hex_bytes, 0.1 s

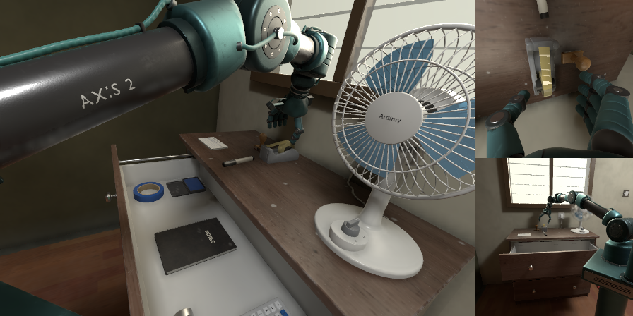R 199 200 766, -2 93 36, -47 -32 82, 83, tips 0 -52 145, 35 49 146, 12 49 146, -12 49 146, -35 49 146. Camera 513, 5 39 92, 99 -12 0

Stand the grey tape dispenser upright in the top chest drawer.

7FF7FE800800800800579800800800800800800800800800800800800800800800
